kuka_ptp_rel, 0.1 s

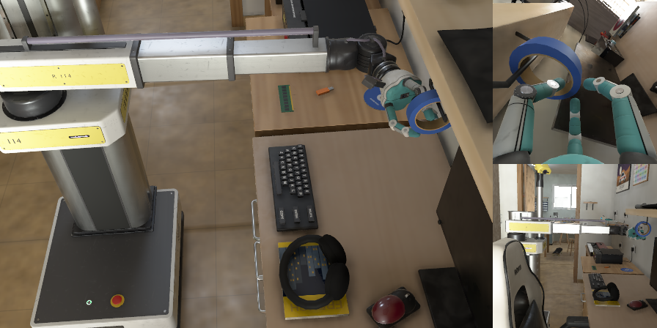R joints -87 199 198 -88 -71 -91, 337 903 398, 96 27 -3, -3 -1 -100, 34, tips 0 -26 147, 21 12 147, -21 13 147. Torso joints 675. Camera 1129 535 1204, -66 -1 -75, 5 100 -5

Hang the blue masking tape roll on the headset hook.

PTP_REL {A1 -0.60, A2 -0.8, A3 -0.8, A4 -0.01, A5 -0.60, A6 0.02}
GRIP(33.5)
